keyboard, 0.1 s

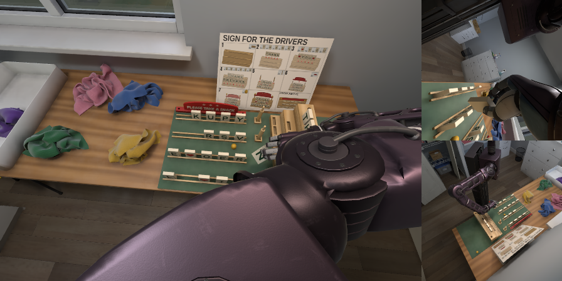R 170 471 190, -52 82 24, -80 -38 -46, 8, tips 13 30 104, 19 51 104, 3 51 101, -8 34 55, -18 33 50. Base. Head -32 64. Camera 655, 0 90 44, 100 0 0

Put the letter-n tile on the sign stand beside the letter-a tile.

> d27 r2 w1 i1 e6 l7 x8
